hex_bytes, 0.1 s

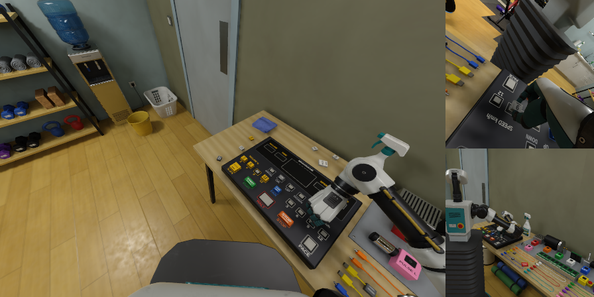R 324 564 169, 0 100 0, -80 -1 -60, 8, tips 15 31 124, 15 63 125, 7 45 63, -10 43 56, -22 42 50. Base. Camera 650, 0 75 67, 100 0 0

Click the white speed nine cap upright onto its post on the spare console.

7FE7FE8327F18057FEFFF800800800800800800800800800800800800800800800800800800
